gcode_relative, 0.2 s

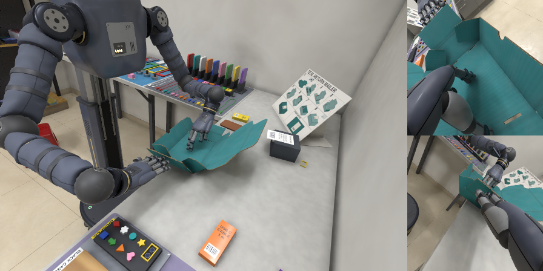R 475 -282 906, -3 27 -96, -11 96 27, 30, tips 55 104 74, 26 143 97, 4 154 101, -18 145 97, -40 122 85. L 451 69 867, 1 -2 -100, -7 100 -2, 96, tips 15 9 123, 24 -106 124, 7 -103 126, -10 -40 66, -21 -39 60. Base. Camera 818 -591 1414, -38 74 -56, 85 52 12

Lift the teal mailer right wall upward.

T1 G91 G1 X2.2 Y1.1 Z34.9 A-4.0 B-0.2 C0.0 S29.9
T2 G91 G1 X-5.0 Y17.8 Z29.6 A-0.2 B0.1 C1.2 S95.2
T2 M100 (thumb) -0.7 2.0 -0.7
T2 M100 (middle) 0.0 -2.7 -0.4
